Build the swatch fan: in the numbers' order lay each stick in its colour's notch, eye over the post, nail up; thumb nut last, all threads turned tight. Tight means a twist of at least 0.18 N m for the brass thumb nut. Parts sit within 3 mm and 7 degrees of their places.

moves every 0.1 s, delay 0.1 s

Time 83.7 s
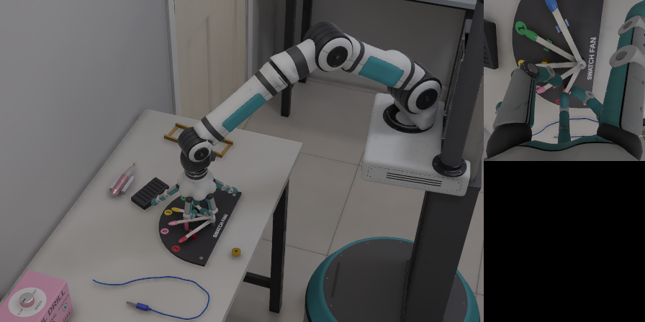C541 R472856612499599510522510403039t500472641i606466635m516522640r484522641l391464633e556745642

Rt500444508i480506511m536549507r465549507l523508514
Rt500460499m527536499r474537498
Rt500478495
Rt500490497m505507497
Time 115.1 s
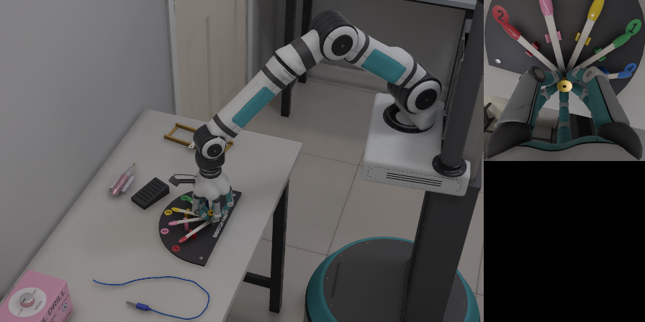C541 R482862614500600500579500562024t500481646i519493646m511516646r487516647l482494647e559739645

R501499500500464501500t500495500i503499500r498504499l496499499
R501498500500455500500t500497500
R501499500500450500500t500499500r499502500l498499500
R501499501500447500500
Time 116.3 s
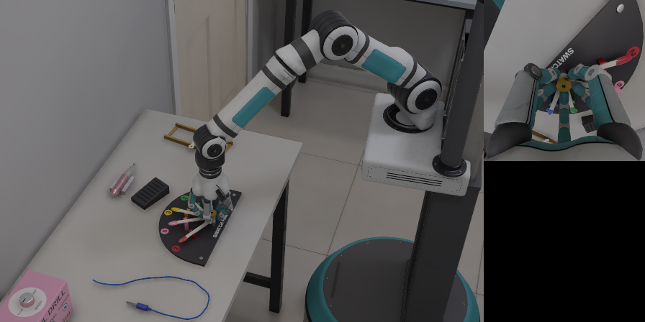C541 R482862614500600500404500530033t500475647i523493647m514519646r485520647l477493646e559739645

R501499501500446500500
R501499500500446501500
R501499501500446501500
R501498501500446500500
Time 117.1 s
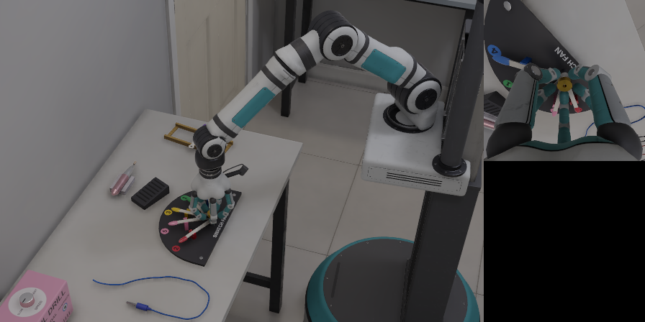C541 R482862614500600500462500407033t500475647i523493647m514519646r485520647l477493646e559739645

R501499501500446501500
R501498500500446501500
R501498500500446500500
R501499501500446500500
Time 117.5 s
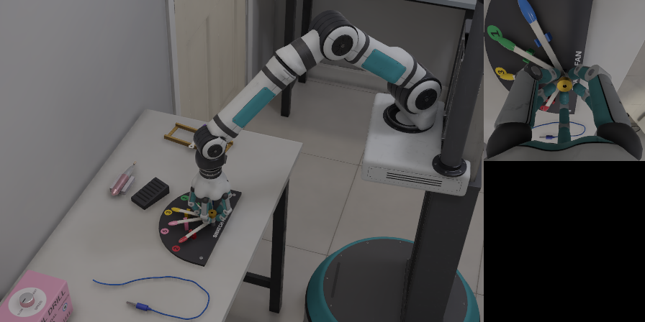C541 R482862614499600500540500408033t500475647i523493647m514519646r485520647l477493646e559739645

R501499501500446500500
R501499501500446500500
R501499501500446500500
R501499501500447501500
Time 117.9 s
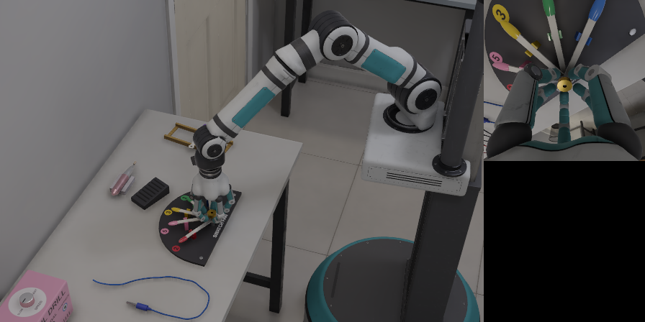C541 R482862614500600500593500464033t500475647i523493647m514519646r485520647l477493646e559739645

R501498501500462501500
R502498500500483500500
hold
hold
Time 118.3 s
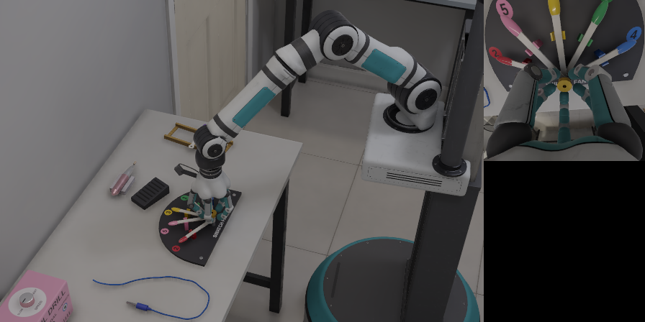C541 R482862614500600500599500517033t500475647i523493647m514519646r485520647l477493646e559739645

R501499501500502500500t500501500i498500500r501499500
R501499501500503500500t500505500i495502500m498497501r503496500l503501501
R501499501500505500500t500505500i494502500l504501501
R501499501500508500500t500505500i494502500m497496500r504496500l505502500
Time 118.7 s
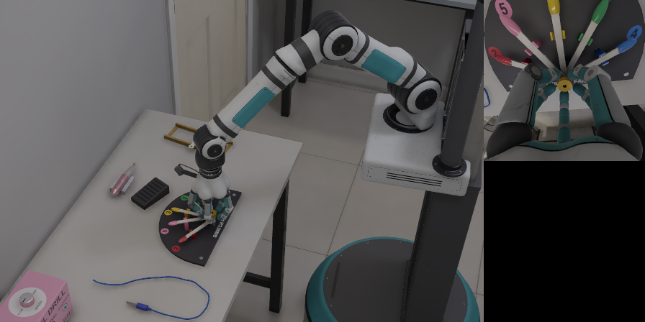C541 R482862614500600500599500515031t500477647i522493647m514519647r486519647l478493647e559739645

R501499501500516500500t500505499i494502499m496495499r504495499l506502499
R501499500500525500500t500501499i498500499m496495499l506502499
R501499500500537501500t500502499i497501498m499498499r501498499l502500499
R501499500500548501500t500506497i491503495m496494496r504493496l507502496
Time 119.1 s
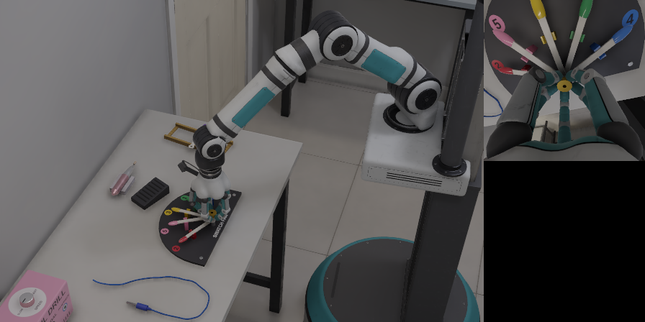C541 R482862614500600500599500486023t500480647i518494648m512515648r489516647l483494647e559739645

R501499501499553500500t500510495i485506492m492490492r507489492l512504493
R501499501499555500500t500512494i482507490m490487491r509486491l515505491
R501498501500555500500
R501498500500554500500i484506491
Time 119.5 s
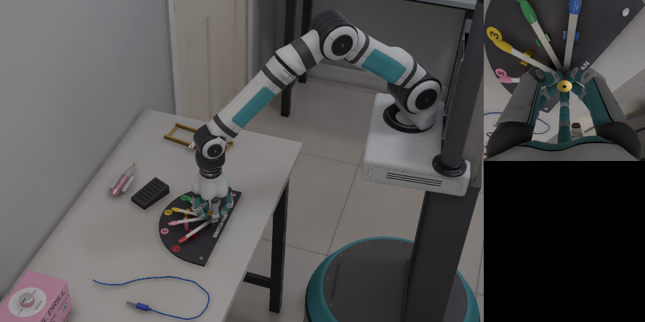C541 R482862614500600499568500427020t500482646i516494647m511515646r490515646l483495646e559739645

R501498500500554500500
R501498500500555500500
R501498500499555500500
R501498500499554500500
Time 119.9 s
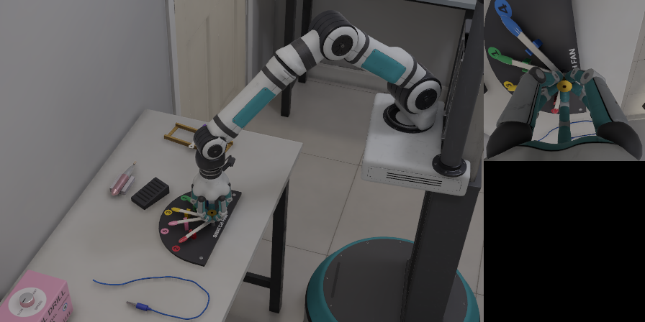C541 R482862614500600500495500400020t500482646i516494647m510515646r490515646l484495646e559739645

R501498500500554500500
R501498500500555500500
R501498500500555500500
R500498500499555500500
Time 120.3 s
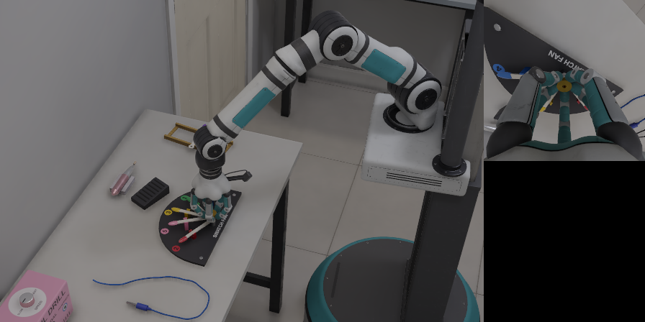C541 R482862614500600500419500442020t500482646i516494647m510514646r490515646l483495646e559739645

R500498500499554500500
R501498501500554500500
R501498500500555500500
R501499500500555501500
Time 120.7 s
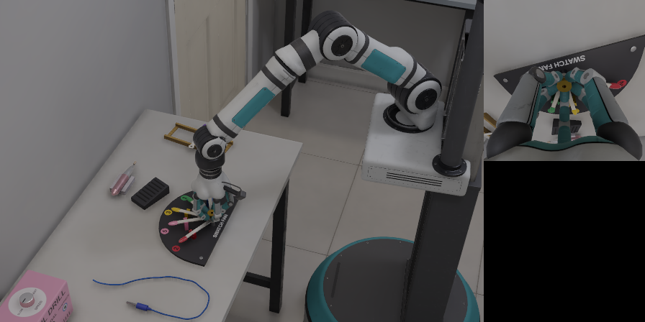C541 R482862614500600500401500517020t500482646i516494647m510514646r490515646l483495646e559740645

R501498501500554501500i485507491m493487492
R501498501499554500500
R501499501499555500500
R501498500500555500500
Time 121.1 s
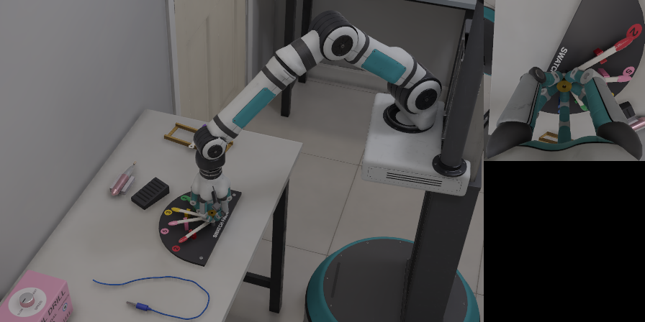C541 R482862614500600500436500576020t500482646i516494647m510514646r490515647l483495646e559739645

R501498500500554500500
R501499500500554500500r508485491
R501499501500555500500
R501499501500555500500
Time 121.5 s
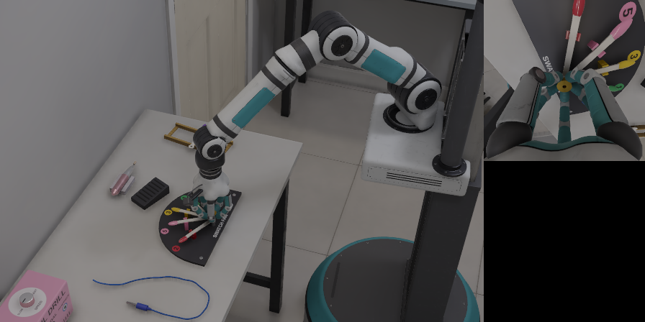C541 R482862614500600500520500598020t500482646i516494647m511514646r490515647l483495646e559740645

R501499500500555501500
R501499500500551501500
R501498500500532500500
R501498500500512500500
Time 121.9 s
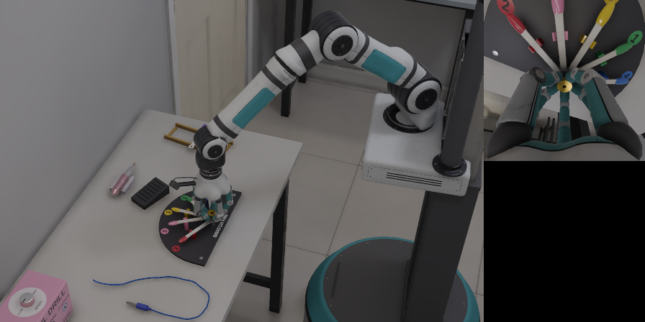C541 R482862614499600500577500563020t500482646i516494647m511515646r490515647l483495646e559739645

hold
hold
R501499501499499500500t500508496i488505494m494490494r506489494l511503494
R501499501499498500500t500503499i496502498m498497498r502496498l504501498
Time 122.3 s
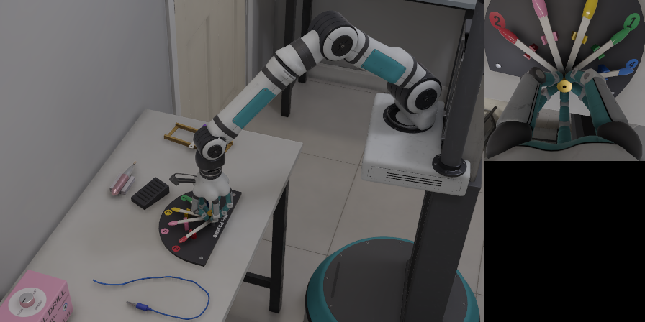C541 R482862614500600500584500555020t500482646i516494647m511515646r490515647l483495646e559739645

R501498500500497500500t500499500i501500500m501500500r500501500l499500500
R501499500500495500500
R501499501500489500500t500499500m500500499r500500499l499500500
R501499501500483500500i500499500m500500499r499500500
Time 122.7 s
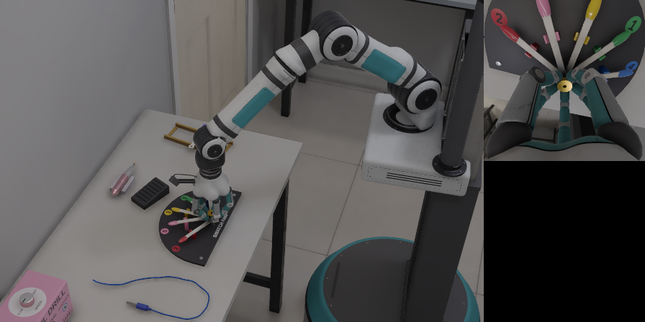C541 R482862614500600500581500558024t500481647i518494647m512516647r489517647l482494647e559739645

R501499501500474500500t500497500i502499500m502502500r498502500l497499500
R501499500500465500500t500495500i506497499m503503500r497504500l495498500
R501499501500456501500t500496500i505498499m503503500
R501499501500450501500r498502500l497499500
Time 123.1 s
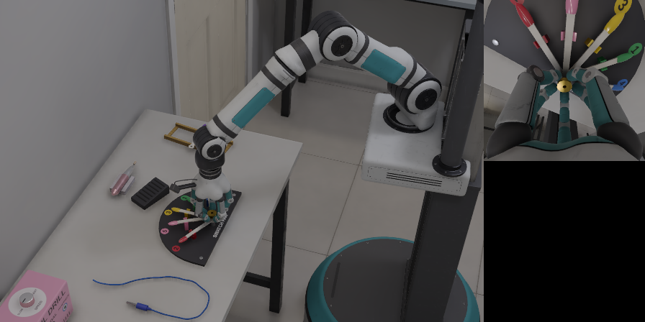C541 R482862614500600500555500584029t500478647i520493647m513518646r487518647l479493647e559740645

R501498501500448500500i501500500m501501500
R501498500500448500500
R501499501500447500500
R502499501500447500500
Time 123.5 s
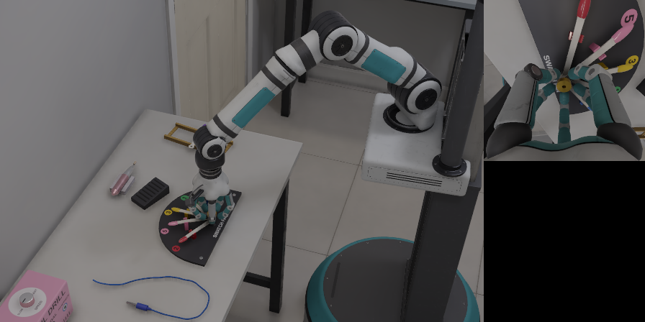C541 R482862614500600500484500599033t500476647i523492646m515520646r485520647l477492647e559739645

R501499501500447500500
R501499500500448500500
R501499500500448500500
R501499501500447500500
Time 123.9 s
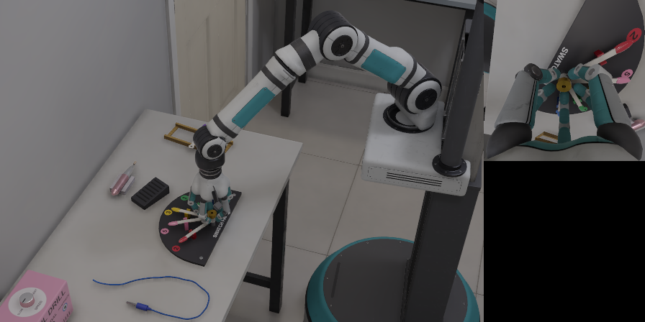C541 R482862614500600500419500559033t500476647i523492646m515520646r485520647l477492647e559739645

R501499501500447501500
R501499501500447501500
R502498500500447500500
R501498500500448500500
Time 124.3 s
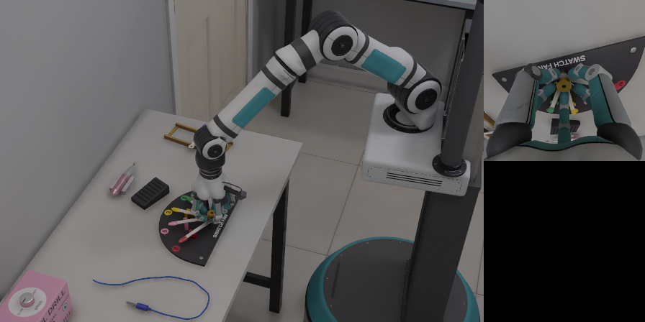C541 R482862614499600500401499486033t500476647i523492646m515520646r485520647l477492647e559739645

R501499501500448500500
R501499501500447500500
R501499501500447500500
R501499501500447501500
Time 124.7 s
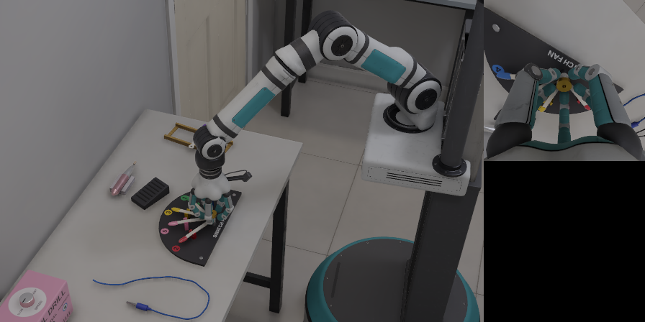C541 R482862614500600499439500421033t500476647i523492646m515520646r485520647l477492647e559739645

R501499501500447501500
R501498500500448501500
R501498500501451500500
R501499501501469500500
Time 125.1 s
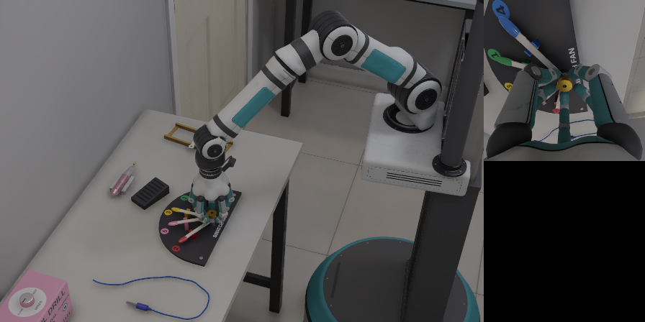C541 R482862614500600499521499402033t500476647i523492646m515520646r485520647l477492647e559739645

R501499501500488500500
hold
hold
R502499500500502500500t500502500i499501500m499499500r501498500l502501500
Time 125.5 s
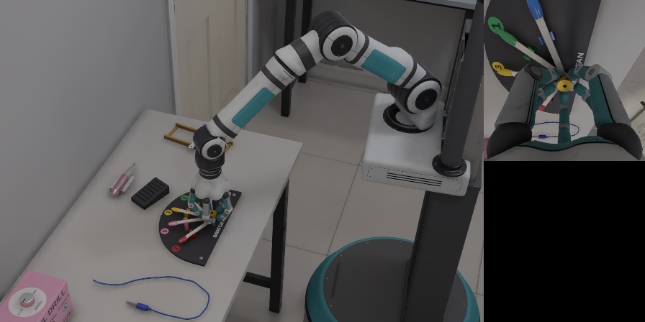C541 R482862614500600500539500408033t500476647i523492646m515520646r485520647l477492647e559739645

R501499500500503500500t500505500i496502500m497496500r503496500l505502500
R501499501500505500500t500505500r503496500
R501499501500508500500t500505500i495501500m497496500r503495500l505502500
R501499501500516500500t500505500i495501500m497496500r504495500l505501500
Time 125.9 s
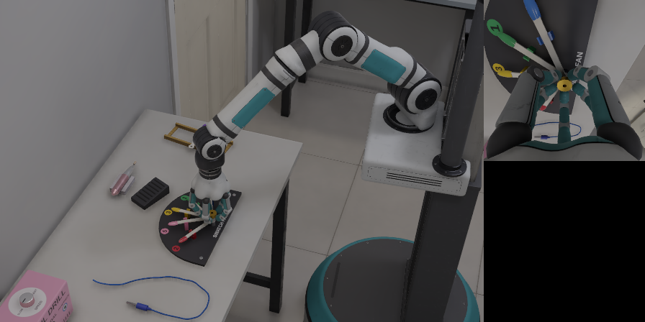C541 R482862614500600500535500406026t500480647i521493647m513518647r487517647l480494647e559740645

R501499500500525501500t500501500i499500500m497496500r504495500l505501500
R501499500500537501500t500504498i495502498m497497498r503496498l505501498
R502499501499547500500t500510494i486505492m492490492r508489492l513504492
R501500501499552500500t500517490i478508486m487483487r513483486l521507486
